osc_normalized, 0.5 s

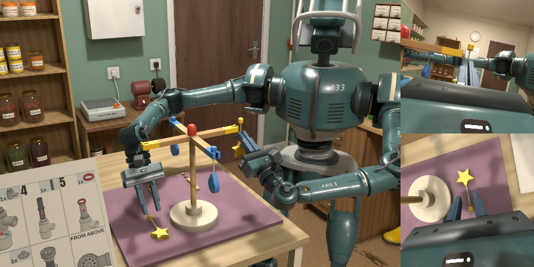R 585 -357 64, 29 41 -86, 77 -64 -4, 26. L 398 -158 240, -49 -71 50, -82 57 0, 2. Base. Camera 1352 141 639, -85 -38 -36, -41 91 -1

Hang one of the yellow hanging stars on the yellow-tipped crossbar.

[0.064, 0.077, -0.187, 0.001, 0.001, -0.016, 0.52, 0.086, -0.054, -0.012, -0.019, 0.001, 0.001, 1.00, 0.000, 0.000, 0.000]
